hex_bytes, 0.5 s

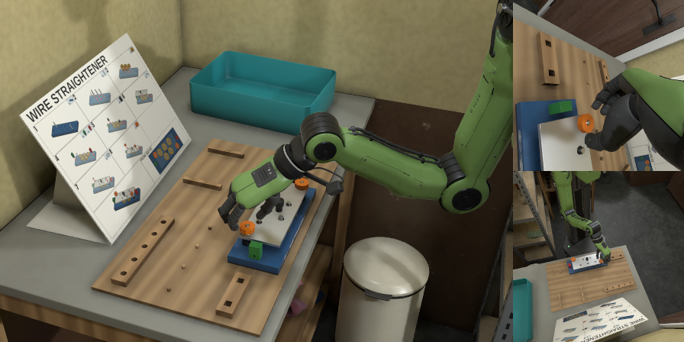R -3 719 926, -18 91 36, -90 0 -43, 39, tips 15 20 124, 24 74 125, 6 74 126, -10 40 66. Base. Camera 808, 1 55 83, 100 -2 0

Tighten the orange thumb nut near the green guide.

88E8018D17ED8047B7980800800800800800800800800800800800800800800800
